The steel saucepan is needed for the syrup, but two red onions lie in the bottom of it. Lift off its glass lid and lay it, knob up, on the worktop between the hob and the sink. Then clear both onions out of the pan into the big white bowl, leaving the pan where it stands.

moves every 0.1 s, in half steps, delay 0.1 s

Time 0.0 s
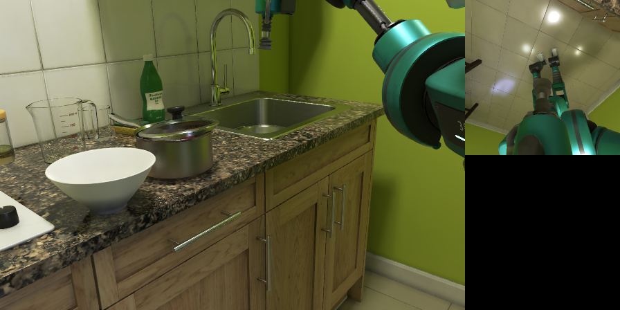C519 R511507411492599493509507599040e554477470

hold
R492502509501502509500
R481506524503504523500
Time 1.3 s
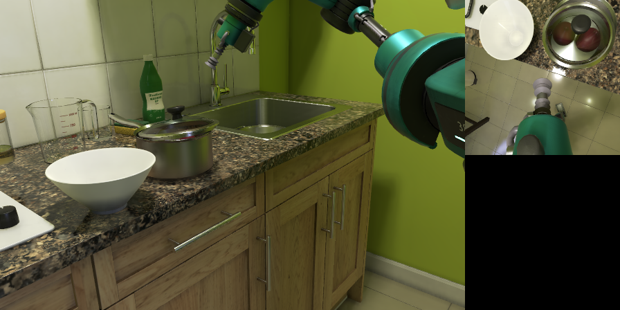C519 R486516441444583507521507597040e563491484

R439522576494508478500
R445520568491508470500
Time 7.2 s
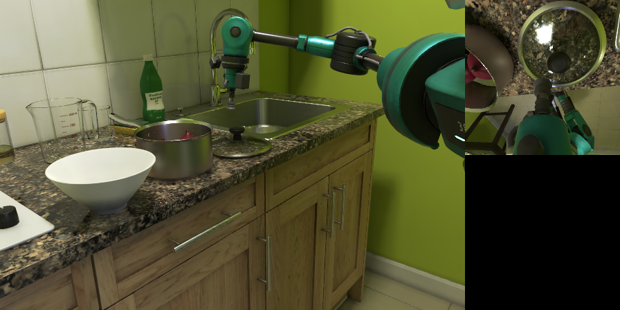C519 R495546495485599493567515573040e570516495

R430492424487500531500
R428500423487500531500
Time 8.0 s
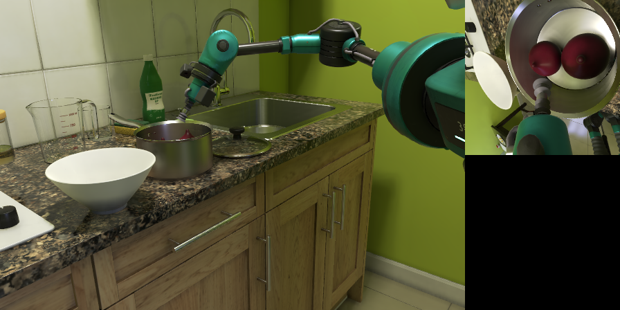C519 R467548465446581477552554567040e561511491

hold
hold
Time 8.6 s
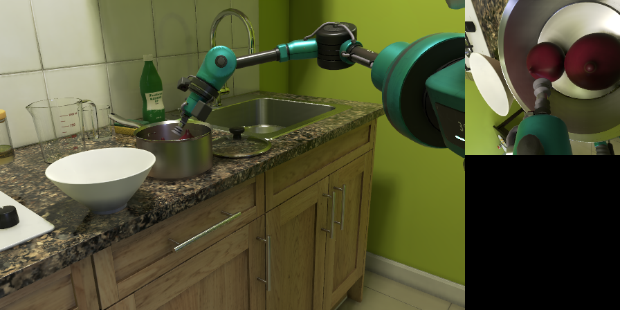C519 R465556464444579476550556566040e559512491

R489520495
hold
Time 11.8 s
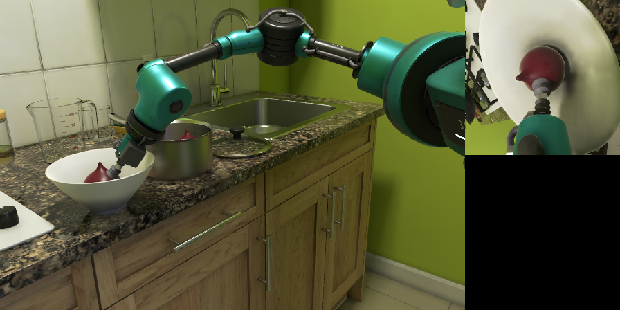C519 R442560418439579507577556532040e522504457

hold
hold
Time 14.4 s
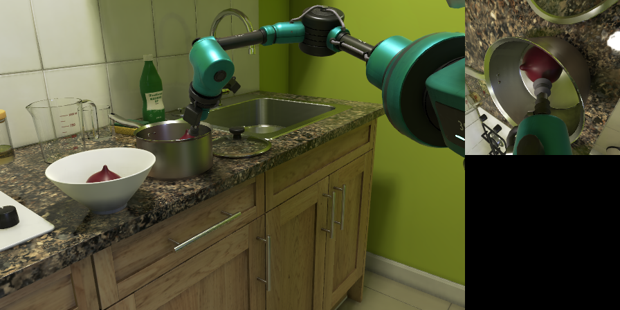C519 R474557469470585543581547464000e548503483

R496522509
hold
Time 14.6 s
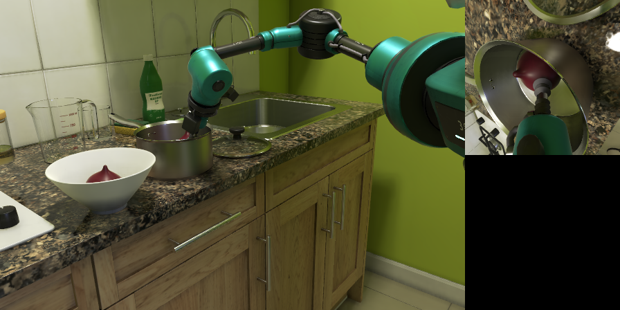C519 R474561470470585543581547464000e547504483

hold
hold
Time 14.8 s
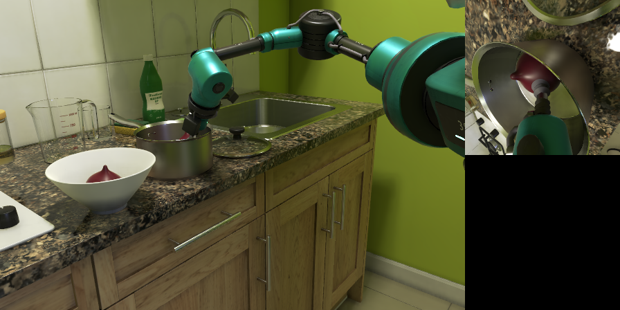C519 R474561470470585543581547465000e547505483

R498466499
R495432496500498500500
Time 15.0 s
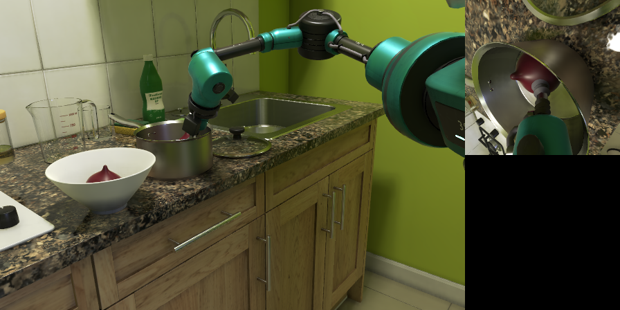C519 R474561470470585543581547465000e547505483

R495414487501488503500
R492412477501478503500
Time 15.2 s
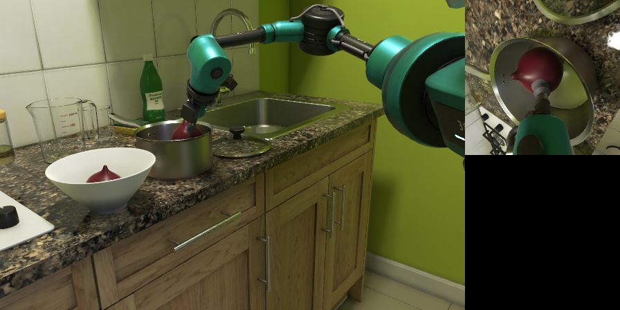C519 R473552470469585542582547466000e548503483

R486420461501470503500
R479432443501468503500e490476483
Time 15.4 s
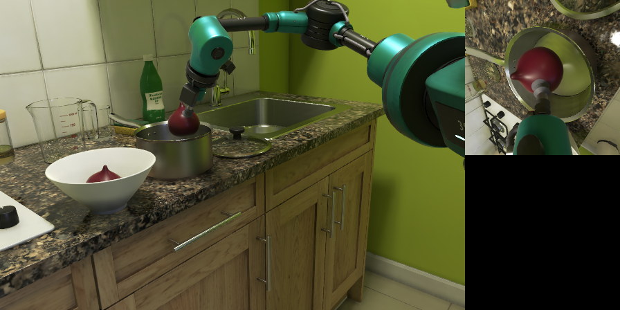C519 R472542467464585539584548474000e550500483

R474454424503466503500e479482478
R472474414503466503500
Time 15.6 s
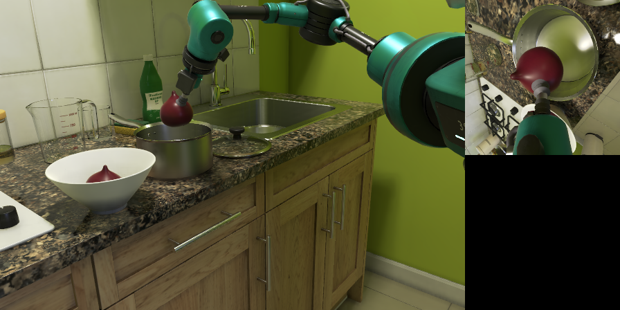C519 R469536460458584535586549485000e549497481

R473488416501468503500
R475496426499472502500
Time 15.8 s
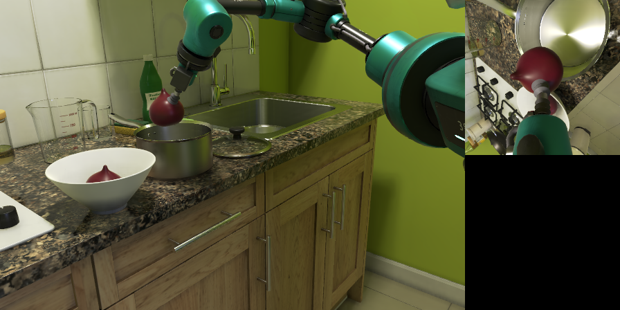C519 R466534450453583530587550497000e546495478

R487500455500482500500
R496500485
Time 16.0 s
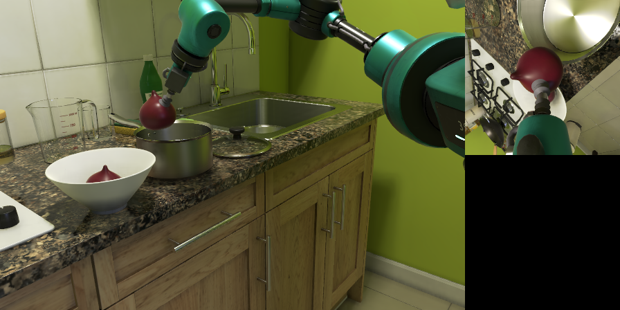C519 R464534443450583526586550505000e543493474

hold
hold
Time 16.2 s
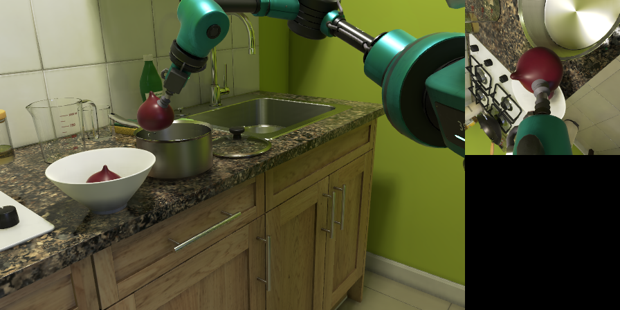C519 R464534442450583525586550507000e542493474

R477496482501488503500
R456496461501474503500
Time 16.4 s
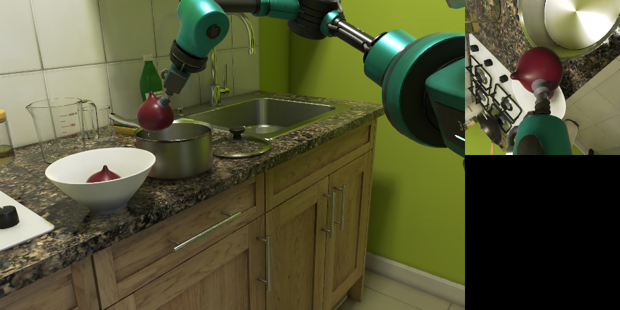C519 R463534442449583525586550508000e542493474

R444508452501466503500
R444522452501464503500
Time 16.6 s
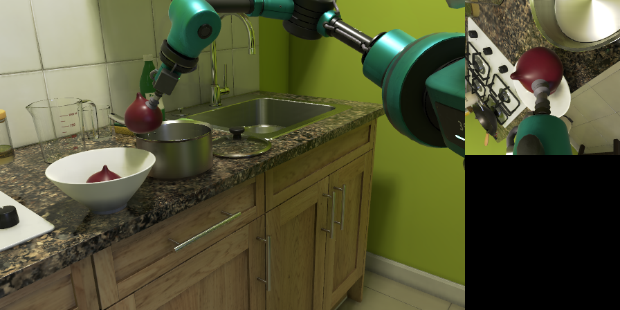C519 R457534437446582519584551518000e539493471

R456544461501464503500
R470562474501468503500e480540502
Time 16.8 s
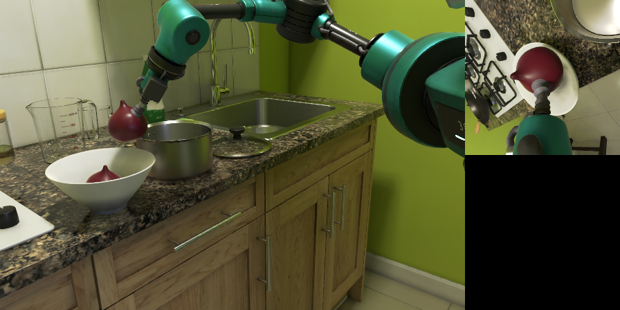C519 R451537431444582512581551529000e535494468

R486562487501480503500
R495550496499492502530
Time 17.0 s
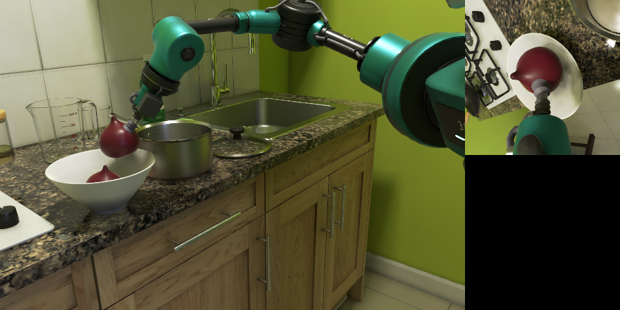C519 R449544429442581506577552538000e532498467

R501528498
hold
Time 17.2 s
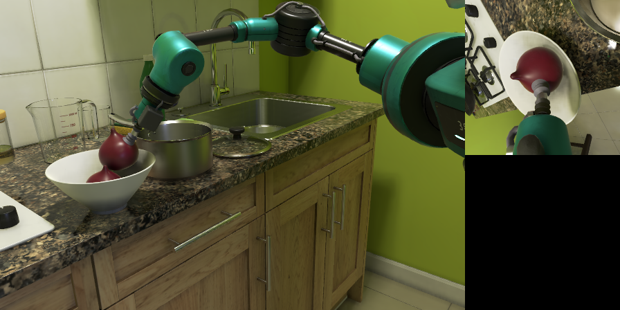C519 R448549429442581504576552539000e531501468

hold
R499500502
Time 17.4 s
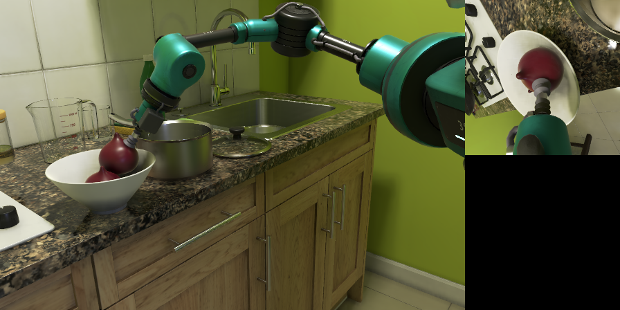C519 R449549429441581504575553539040e531501468

hold
hold
